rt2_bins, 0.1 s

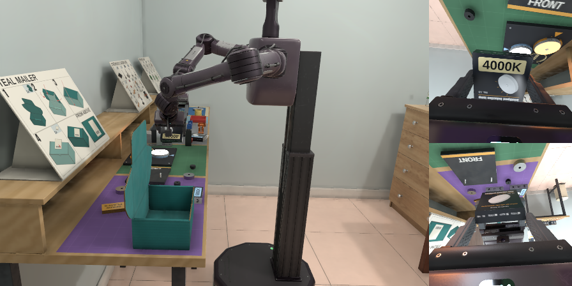R 453 112 220, -1 79 -61, -100 -1 0, 90. L 453 158 173, 0 -74 -67, 100 0 0, 88. Base. Camera 286 1475 504, -1 -96 -28, -100 0 3

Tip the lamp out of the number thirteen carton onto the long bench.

0 128 127 127 141 128 128 53 128 128 128 128 128 128 61 128 128 128
